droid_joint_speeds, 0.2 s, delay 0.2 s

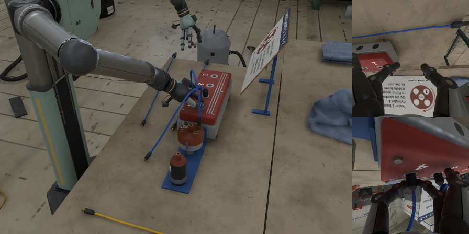R joints 89 37 -121 108 -9 -34 22, 623 -39 949, 65 43 -63, -48 87 10, 14, tips 0 -13 143, 23 79 145, 0 19 148, -23 76 146. L joints 85 91 -92 122 -56 -12 14, 489 420 1004, 47 -10 -88, 22 98 0, 45, tips 0 32 145, 23 -103 129, 0 -31 146, -23 -102 129. Torso joints 799. Base. Camera 865 -1123 1682, -25 77 -59, 95 30 -1

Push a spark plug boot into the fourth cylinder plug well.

[0.05, 0.02, 0.04, 0.04, -0.08, 0.00, 0.05, 1.00, 0.000, 0.000, 0.000, 0.000, 0.000, 0.000, 0.000, 0.000, 0.000, 0.000, 0.000, 0.000, 0.00, 0.02, 0.00, 0.02, 0.00, 0.00, 0.00, 0.64, 0.000, 0.000, 0.000, 0.000, 0.000, 0.000, 0.000, 0.000, 0.000, 0.000, 0.000, 0.000, 0.001, 0.000, 0.000, 0.00]
